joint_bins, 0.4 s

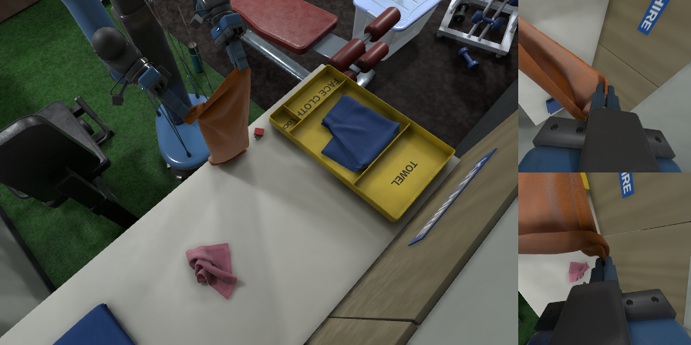R joints 11 28 122 18 -96 -91, 645 -259 531, 81 15 -57, 58 -7 81, 5. L joints -28 32 112 -6 -87 115, 645 -55 530, 79 -29 -54, 60 15 79, 7. Torso joints 842. Base. Camera 1137 -435 1206, -32 26 -91, 70 71 -4

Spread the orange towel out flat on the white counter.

124 133 92 124 150 123 0 136 130 94 135 157 126 22 128 128 128 128
